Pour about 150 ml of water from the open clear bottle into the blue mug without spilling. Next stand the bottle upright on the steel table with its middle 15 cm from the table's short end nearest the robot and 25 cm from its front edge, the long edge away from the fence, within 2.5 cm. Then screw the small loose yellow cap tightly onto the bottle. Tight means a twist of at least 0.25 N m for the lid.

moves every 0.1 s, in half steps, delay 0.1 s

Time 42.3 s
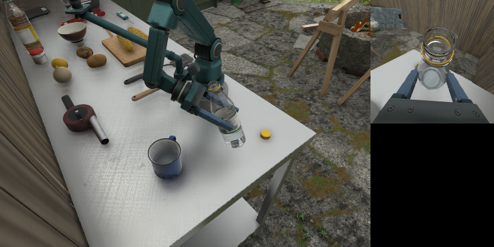C546 R521616361585541467464499407058

hold
hold
hold
hold
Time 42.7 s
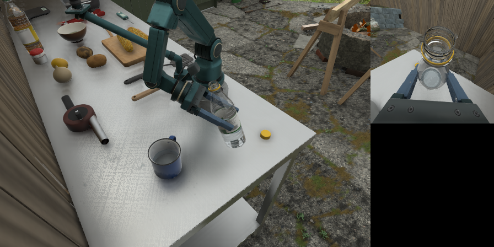C546 R521616361585541467464499407058

hold
hold
hold
hold
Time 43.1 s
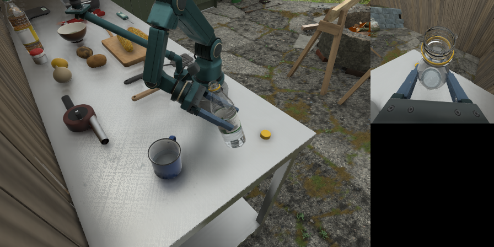C546 R521616361585541467464499407058

hold
hold
hold
hold
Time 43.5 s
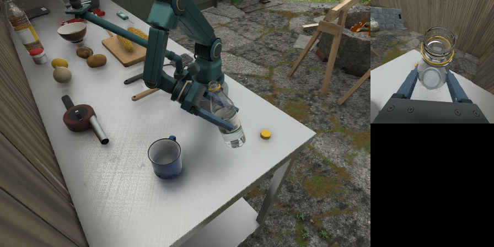C546 R521616361585541467464499407058

hold
hold
hold
hold
